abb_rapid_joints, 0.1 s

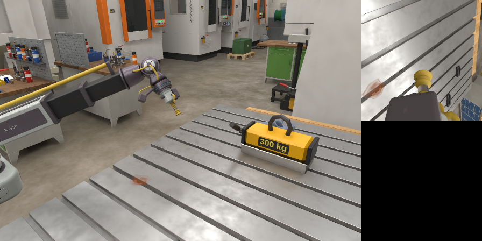R joints 42 108 114 114 -30 -81 -43, 548 -571 230, -2 -64 -77, -2 -77 64, 40. Torso joints 587. Camera -70 -1089 568, 70 58 -41, 62 -78 -3
MoveAbsJ [41.8,108.2,113.6,113.6,-29.6,-81.1,-43.1], vmax, fine, tool0;
g_MoveTo 40.0;
Set_torso [587.3];

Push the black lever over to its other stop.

MoveAbsJ [37.6,105.6,123.9,123.8,-35.5,-77.8,-37.5], vmax, fine, tool0;
